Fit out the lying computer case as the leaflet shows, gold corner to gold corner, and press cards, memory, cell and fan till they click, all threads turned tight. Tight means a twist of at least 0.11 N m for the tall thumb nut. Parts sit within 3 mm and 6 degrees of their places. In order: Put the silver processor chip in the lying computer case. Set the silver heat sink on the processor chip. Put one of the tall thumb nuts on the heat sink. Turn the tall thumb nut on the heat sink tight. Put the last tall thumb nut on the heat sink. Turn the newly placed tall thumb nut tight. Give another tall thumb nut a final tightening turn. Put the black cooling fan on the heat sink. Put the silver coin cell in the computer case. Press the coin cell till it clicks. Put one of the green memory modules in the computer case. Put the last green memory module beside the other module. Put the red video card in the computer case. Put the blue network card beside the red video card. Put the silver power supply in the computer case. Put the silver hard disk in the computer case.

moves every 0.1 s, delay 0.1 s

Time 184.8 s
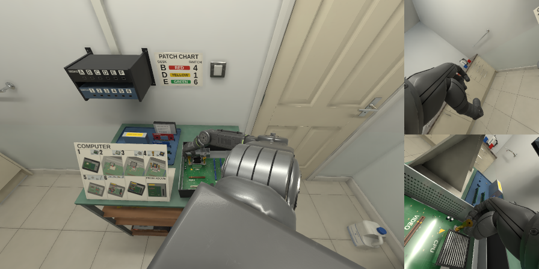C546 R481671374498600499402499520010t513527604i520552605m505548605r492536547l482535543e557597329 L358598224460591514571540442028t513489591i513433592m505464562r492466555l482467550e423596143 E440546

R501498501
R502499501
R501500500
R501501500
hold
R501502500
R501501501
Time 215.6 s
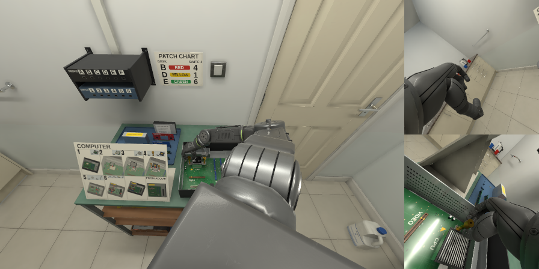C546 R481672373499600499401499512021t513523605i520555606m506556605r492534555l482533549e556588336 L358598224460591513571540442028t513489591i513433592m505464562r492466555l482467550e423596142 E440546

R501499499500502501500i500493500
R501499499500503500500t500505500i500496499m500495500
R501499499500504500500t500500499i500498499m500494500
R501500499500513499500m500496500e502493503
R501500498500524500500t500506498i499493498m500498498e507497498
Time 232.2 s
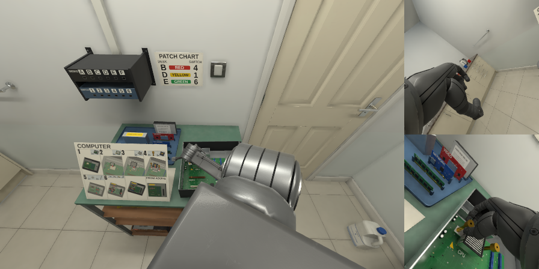C546 R481672373498600502492498600011t512527605i520551605m505550605r492534548l482533544e543623300 L358598224460591514571540442028t513489591i513433592m505464562r492466555l482467550e423596142 E440546

R501500500500479500500t500499500i500501500m500501500l500499500e522487516
R501500500500461500500t500499500i500502500m500501500l500499500
R502500500500449500500t500499500i500502500m500502500
R502500500499444500500t500498500i500503500m500503500
R501500499499443500500t500497500m500503500
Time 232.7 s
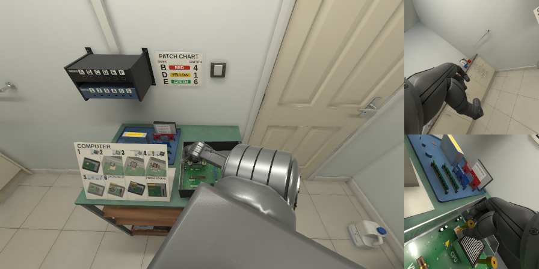C546 R481672373499600501443498582016t512524605i520554605m505553605r492534548l482533544e556611313 L358598224460591514571540442028t513489591i513433592m505464562r492466555l482467550e423596142 E440546

R500500498499443501500m500503500r500500502l501500501
R502499499499449501500t500499499r500500503l500500503
R505498504500457500500i500501500r500499503l500499503
R506497505501465500500m501501500r500501504l500501503
R503496502500476501500r500501503l500500502
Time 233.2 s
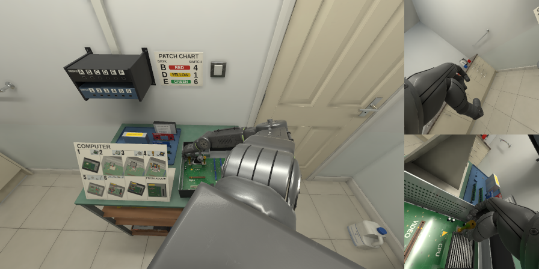C546 R482673373499600500403499523021t512522604i520556605m505556605r492533552l482532547e556587336 L358598224460591513571540442028t513489591i513433592m505464562r492466555l482467550e423596142 E440546

Rr500501503l500500502
R500498499t501500500
Rl500500501
Rl500500501
hold
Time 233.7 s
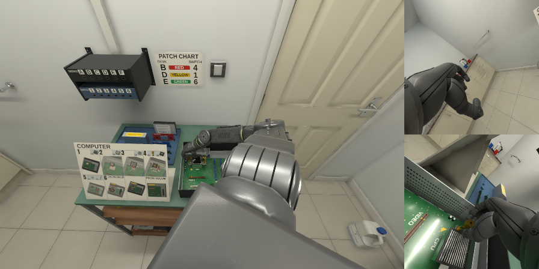C546 R481672373498600499401498512021t513522604i520556605m506556605r492534555l482532549e555588336 L358598224460591514571540442028t513489591i513433592m505464562r492466555l482467550e423596142 E440546

Ri500501500m500499500
Rt500504500i500496500m500495500
R501499499500501500500i500496500
R501499499500503500500t500504500m500495500
R501499499500504500500t500504500i500500501m500495500
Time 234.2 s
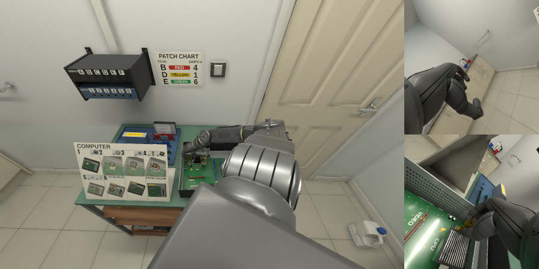C546 R481672373498600499401498513015t513526604i520553605m506552606r492534555l482532550e556588336 L358598224460591514571540442028t513489591i513433592m505464562r492466555l482467550e423596142 E440546

R501500499500510500500t500504500i500501500m500500499
R501500499500520500500t500501500i499498500m500498499e503489504
R500500497500528500500t500505498i499496499m499495498r499500499l501501499e508502494
R497499496500535501500t501505498r499500497l501500498e514532469
R498499497500544501500t501507497l501500498e512561443
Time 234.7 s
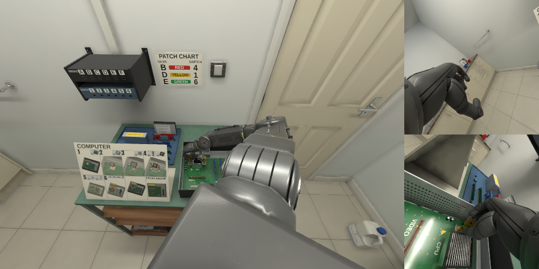C546 R481672372498600499409499541012t511526604i519552605m505551605r491534554l482533549e558588334 L358598224460591513571540442028t513489591i513433592m505464562r492466555l482467550e423596142 E440546

R502498500501552500500t503509497i500497499l500500498
R504498501501557499500t504511497m500496498r500500498l501500498
R503498501501558499500t504511497i500497499m500494498r500500498
R501498500501558499500t502510497r500500498l500500498
R501498500501549500500t501511497i499495498r500500498l500500498
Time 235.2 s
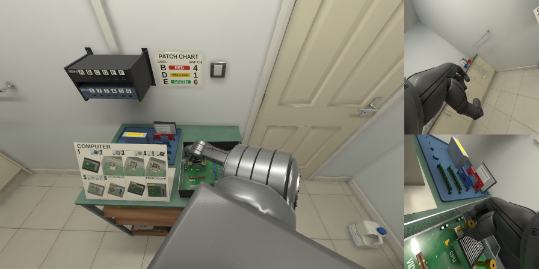C546 R481672373498600500466499594011t513527604i520551605m505550605r491534551l483533546e551617307 L358598224460591514571540442028t513489591i513433592m505464562r492466555l482467550e423596143 E440546

R501498500501531500500r500501498
hold
Rt501510497i499497499m500496498r500501498l500501499
R501499499t501512497i499497499m500496498
Rt501512496i499496499l500501499
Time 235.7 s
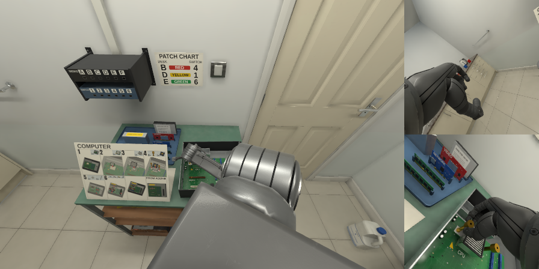C546 R481672373498600502492498600011t513526604i520550605m505550605r492535548l482534544e543622301 L358598224460591514571540442028t513489591i513433592m505464562r492466555l482467550e423596142 E440546

Rt501507498i500498499m500497499
R501499500500499500500t500501500i500499500m500499500r500500501l500499501
R501499500500490500500t500499500i500501500m500501500l500499501
R501499500500472500500t500498500i500502500m500501500
R502500500500456500500t500498500i500502500m500502500e542467536
R502499500500447500500t500497500i500503500m500503500
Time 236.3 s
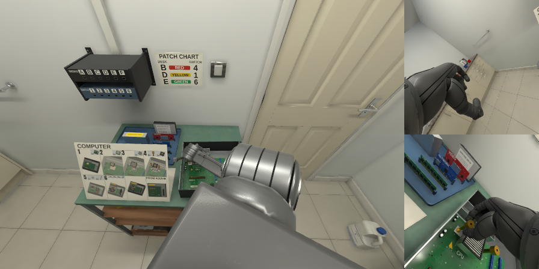C546 R481672373499600502474498596015t513524605i520552605m505551606r492535549l482533544e551617306 L358598224460591514571540442028t513489591i513433592m505464562r492466555l482467550e424596142 E440546

R501500499499444500500i500501500
R500500498499443501500t500499500i500501500m500504500r500500502l501500501
R501500498498446501500i500501501r500500503l501499502
R504499502499453500500r500500503l500500504e491439557
R507497505500459500500i500501500m500500499r500500503l500500503e488470530
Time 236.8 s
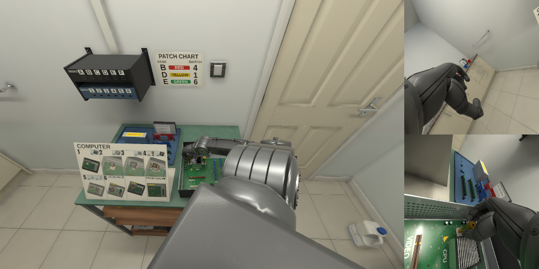C546 R480673371498600499411499546021t513522605i520555605m505556606r492535551l482532546e558590334 L357598224460591514571540442028t513489591i513433592m505464562r492466555l482467550e423596142 E440546

R504497503501468501500i500501500e491496508
R501496500500480502500r500500502l500500501
Rl500500502
hold
Rr500499501
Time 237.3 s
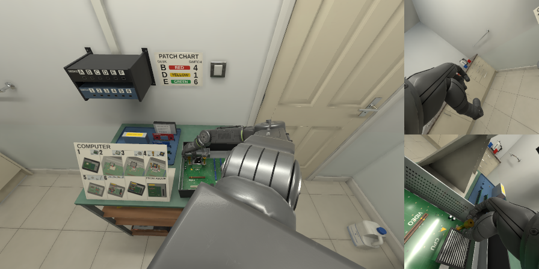C546 R481672373498600499401498512021t513522605i520556606m505556605r492535554l482533549e556589336 L358598224460591514571540442028t513489591i513433592m505464562r492466555l482467550e423596142 E440546

hold
Rt500506500i500494500m500496500r500499501
R500499498500502500500
R500499498500503500500t500505500i500493500m500496501
R501500499500503500500t500501500i500499499m500496500
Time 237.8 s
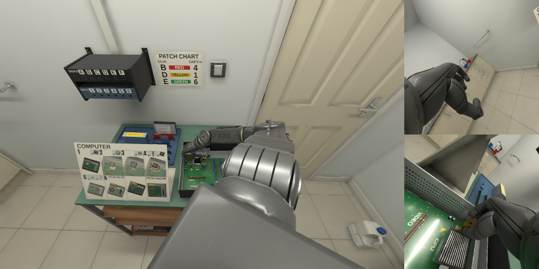C546 R481672373498600499401498514014t512526605i520552606m505552605r492534555l482533550e556589336 L358598224460591514571540442028t513489591i513433592m505464562r492466555l482467550e423596142 E440546

R501500500500510500500m500495500
R502500499500521499500t501506499i499495499m500499499e506495500
R500500497500532500500t501510497i499492498m500498498r500500498l501501498
R499499496500540501500t501510497i498491498m500498498
R499499498501548501500t502511497m500495498r500500497
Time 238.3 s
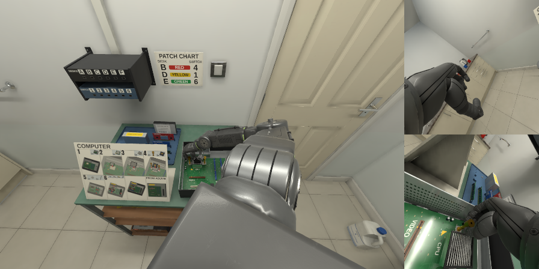C546 R481672372498600499410499544011t510527604i520550605m505551605r492534554l482533549e559590333 L358598224460591513571540442028t513489591i513433592m505464562r492466555l482467550e423596142 E440546

R501498501501554500500t504512496l500500498
R502498502501558500500t506513496m500494497r500500498
R502498501501558500500i499494498r500500498l500500498
R501499500501557499500i499493498m500495498r500500498l500500498
R501499500501544499500r500500498
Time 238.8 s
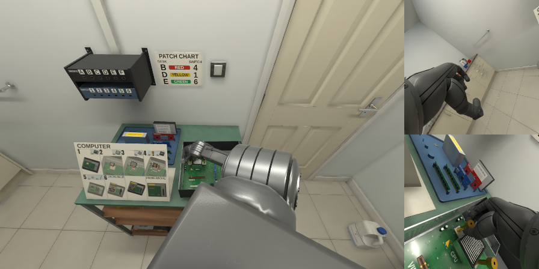C546 R481672373498600501471499596011t512527605i520550606m505550604r492533551l482534546e550617307 L358598224460591514571540442028t513489591i513433592m505464562r492466555l482467550e423596143 E440546

hold
R501499500500510500500r500501498l500501498
hold
hold
R501499500500499500500t502512497m500496499r500501499
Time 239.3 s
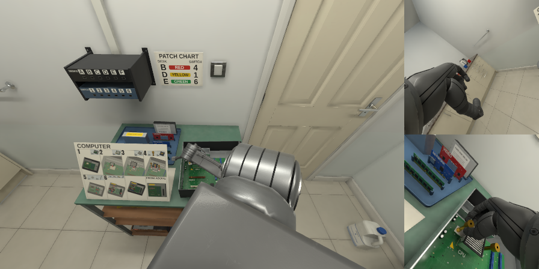C546 R481672373498600501493498600011t512527605i521549606m505550605r492534548l482534544e544622302 L358598224460591514571540442028t513489591i513433592m505464562r492466555l482467550e423596142 E440546

R501499500500494500500t501506498i499497499m500498499
R501499500500479500500t500499500i500501500m500501500r500500501
R501499500500461500500r500499501
R501499499500449500500t500499500i500502500m500502500
R501500499500444500500t500499500i500502500m500503500e540444556
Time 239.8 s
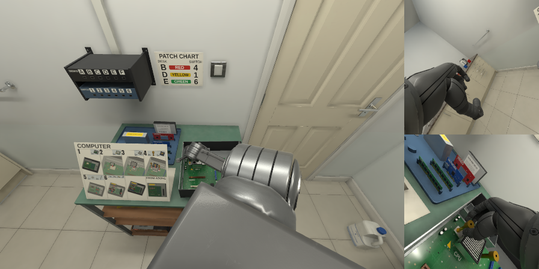C546 R481672373499600501457498590015t513524605i521551606m505552605r492534549l482535543e553615309 L358598224460591514571540442028t513489591i513433592m505464562r492466555l482467550e423596142 E440546

R501500498499444501500t500497500i500504500m500504500
R500500498499445501500i500506500r500500503l500499503
R503499500499451501500t500499499i499504499e493429566
R506498504500459500500m500501500r500499503e488454542
R506497505501464500500r500500502l501499503
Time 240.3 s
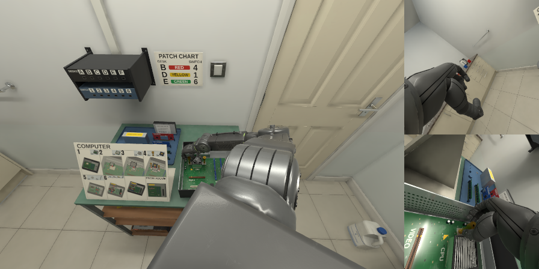C546 R481673372499600499406499535021t513522604i520557605m505556605r492534552l482534546e557587335 L358598224460591513571540442028t513489591i513433592m505464562r492466555l482467550e423596142 E440546

R502497501500474501500
R500497499500484502500r500500502
Ri500499500l500500502
R500499499r500500502
hold
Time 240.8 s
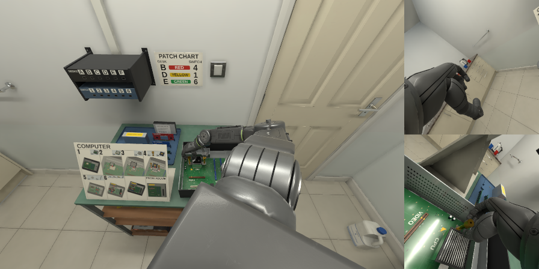C546 R481672373498600499401498511021t513522604i520556605m505556605r492533554l482533550e556589336 L358598224460591514571540442028t513489591i513433592m505464562r492466555l482467550e423596142 E440546

Rm500499500
R501499499500501500500t500504500i500496500m500495500
R501499499500502500500
R501499499500503500500i500496500m500495500
R501499499500504500500t500503500i500501500m500499500
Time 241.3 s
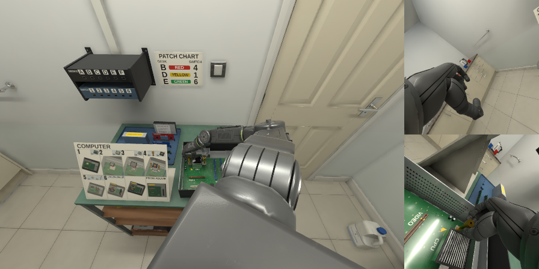C546 R481672373498600499401498513014t513526604i520553605m505552605r492534555l482533550e556588336 L358598224460591514571540442028t513489591i513433592m505464562r492466555l482467550e423596142 E440546

R501500500500512499500i500501500
R501500499500522499500i500498499m500498499e503488505
R499500497500530500500t501506498i499494499m500495498r500500498l500500498e509504492
R497499496500537501500t501509497i499492498m500494497e514537464
R499499498500546501500t502510497i499494499r500500497l501500498e510565439
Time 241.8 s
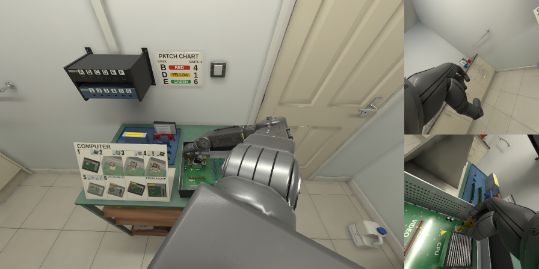C546 R481672372498600499410499543012t511526604i519550605m505550605r492534554l482533549e558589333 L358598224460591513571540442028t513489591i513433592m505464562r492466555l482467550e423596142 E440546

R502498500501554500500t504512496i500497499m500495498l501501498
R503498501501558500500i500499500r500500498
R502498500501559500500r500500498l500500498
R501498500501558500500t503511497i499496499m499494498r500500498l500500498
R501498500501546499500
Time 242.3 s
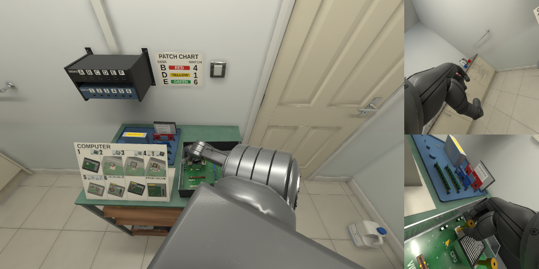C546 R481672373498600501470499595011t513527604i520551605m505550605r492534550l483533546e550618306 L358598224460591514571540442028t513489591i513433592m505464562r492466555l482467550e423596143 E440546

R501499499501527499500r499500498l500500498e473517483
R501499499500511499500
hold
Rt502510497i499497499m500496498r500501499l500501499
Rt501507498i500498499m500497499
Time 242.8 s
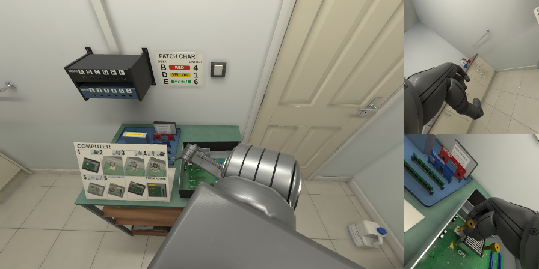C546 R481672373499600502493498600011t513527604i520551605m505550605r492534548l482534544e543622301 L358598224460591514571540442028t513489591i513433592m505464562r492466555l482467550e423596142 E440546

R501499500500499500500t501504499i500499499m500499499
R501499500500498500500t499500500i500499500m500499500r500499501l500499500
R501499500500486500500t500499500i500501500m500501500
R501499500500469500500t500499500i500502500m500502500
R502499500500453500500t500498500i500503500m500503500
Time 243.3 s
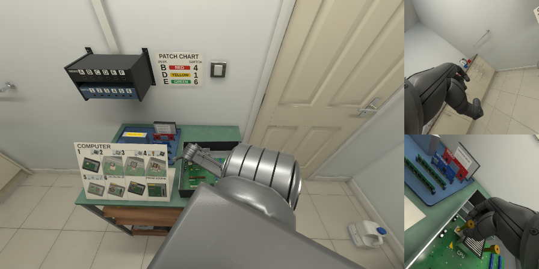C546 R481672373499600502479498598015t513524604i520552605m505551605r492533549l482533544e547620304 L358598224460591514571540442028t513489591i513433592m505464562r492466555l482467550e424596142 E440546

R502500499500445501500t500498500i500503500m500503500
R501500499499443501500t500498500
R500500498499442501500t500499500i500502500m500503500r500500503l501500503
R501499499499447501500
R505498503500454500500l500501504e490443554
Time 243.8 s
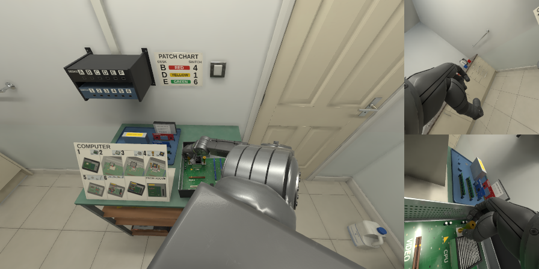C546 R480673371498600499413499549021t513522604i520556605m505556605r492533551l482533546e559595329 L357598224460591514571540442028t513489591i513433592m505464562r492466555l482467550e423596142 E440546

R507498505500461500500m501501500r500500502l500500503e488475526
R504497503500471501500l500499503
R500497499500483502500r500500502
R500498498500493501500
Rr500500501
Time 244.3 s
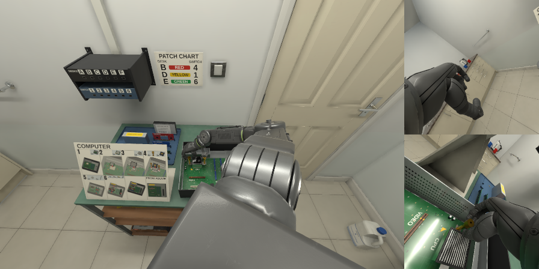C546 R481672373498600499401498512022t513522604i520556605m506557605r492533554l482532550e556589336 L358598224460591514571540442028t513489591i513433592m505464562r492466555l482467550e423596142 E440546

R500499499r500501501
hold
Rr500501501
Rt500504500i500496500m500496500r500500501
R501499499500501500500t500505500i500495500m500495500
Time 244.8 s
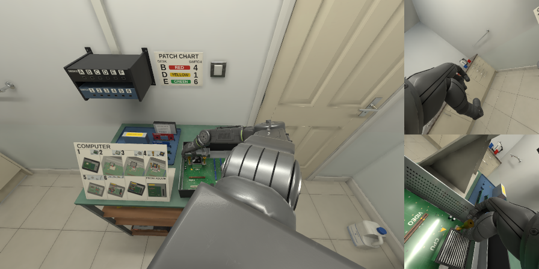C546 R481672373498600499401498512020t513523604i520555605m506556605r492534555l482532550e556589336 L358598224460591514571540442028t513489591i513433592m505464562r492466555l482467550e423596142 E440546

R501499499500502500500i500495500m500495500
R501500499500503500500t500504500i500499500m500494500
R501500499500507500500t500501500i499499500m500499500
R501500499500518500500t501505498i499497499m500498498r500500499e504492502
R501500498500529500500t501509497i499494498m499496497r500500498l500501498e509502493
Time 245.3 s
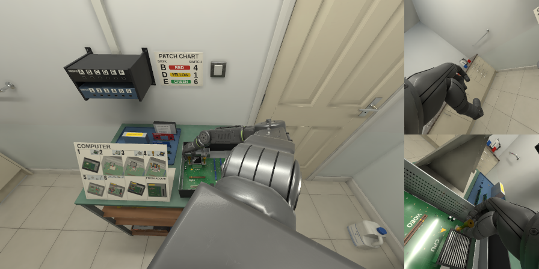C546 R481672373499600499402499521013t512527604i520553606m506552606r492534555l482532550e556587336 L358598224460591514571540442028t513489591i513433592m505464562r492466555l482467550e423596142 E440546

R498500496500538501500t501508498r500500497l501500498e513531469
R498499497500546501500t502508498l501501498e510559444
R501498500501553500500t504510497m500496499r500500498l501500498
R503498502501558499500t504512496m500495498r500500498l500500498
R502498501501559499500r500500498l500500498
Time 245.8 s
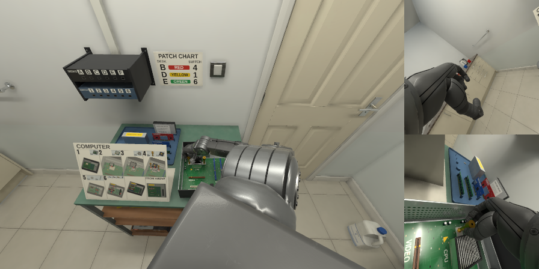C546 R481672372498600500436499577011t512527604i520550605m505551605r492534552l483533546e557608316 L358598224460591513571540442028t513489591i513433592m505464562r492466555l482467550e423596142 E440546

R501498500501558500500i499495499r500500498l500500498
R501498500501549500500r500500498
R501499500501531500500
Rr500501498l500501499
hold
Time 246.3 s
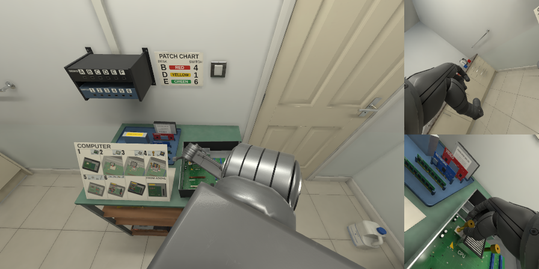C546 R481672373498600502492498600011t512527604i520550605m505550605r492534549l482533544e543623300 L358598224460591514571540442028t513489591i513433592m505464562r492466555l482467550e424596142 E440546

hold
hold
R501499500500499500500t501507498i499498499m500498499
R502499500500495500500t500501500i500499500m500499500
R502499500500479500500t500499500i500501500m500501500
R502499500499462500500t500499500i500502500m500502500e539473530
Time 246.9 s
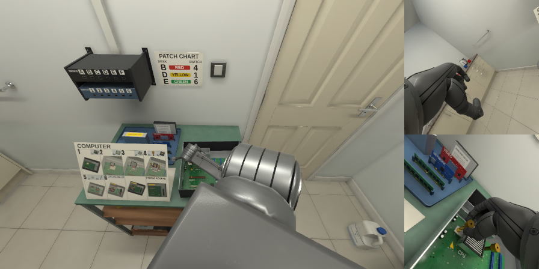C546 R481672373498600502490498599013t513525604i520551606m505551605r492534548l482534544e545622301 L358598224460591514571540442028t513489591i513433592m505464562r492466555l482467550e423596142 E440546

R502499500499449500500t500498500i500502500m500503500
R502500499499444500500t500498500i500503500m500503500
R501500498499442501500
R500500498499443501500i500503500m500502500r500500502l500500501
R502499500499449501500r500500503l500499503
